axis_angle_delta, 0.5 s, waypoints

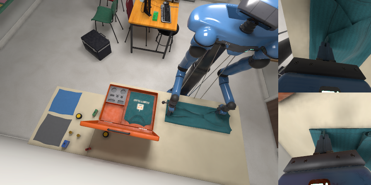R 373 -240 37, 41 0 -91, -91 0 -41, 4. L 257 261 51, -5 0 -100, 100 0 -5, 4. Base. Camera 837 -538 1377, -43 -3 -90, -18 98 5

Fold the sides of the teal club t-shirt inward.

right position: -0.1 0.0 -0.5; rotation: -0.29 -0.95 0.11 0.2; gripper: 0.4
left position: -0.2 0.0 -1.5; rotation: 0.89 0.43 -0.11 0.1; gripper: 0.6
base: 0.0 0.0 0.0
